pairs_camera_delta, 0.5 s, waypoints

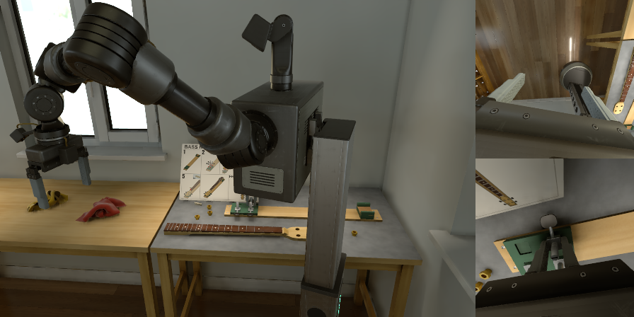R 67 221 1709, 2 93 38, 99 2 -10, 25. L -394 74 793, 2 93 38, 39 -36 85, 110. Base. Camera 1692, -2 -93 -38

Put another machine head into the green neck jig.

R: position x=+0 y=+1 z=+0 rotation rx=+0.0 ry=+0.0 rz=+0.0 grip=+16 | L: position x=+0 y=+0 z=+0 | base forward=+0 left=+0 turn_left=+0.0
